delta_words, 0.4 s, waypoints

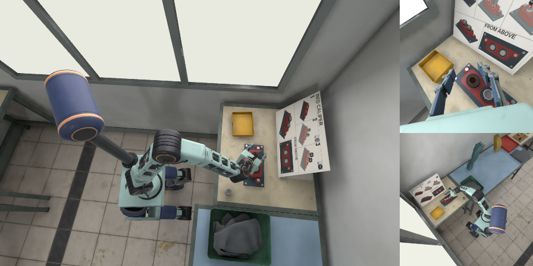R 248 1059 316, 47 69 55, 77 -1 -64, 66. Camera 1212, -5 93 37, 100 5 0

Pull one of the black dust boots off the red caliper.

R left 7 down 18 near 2 ccw 1 tipleft 3
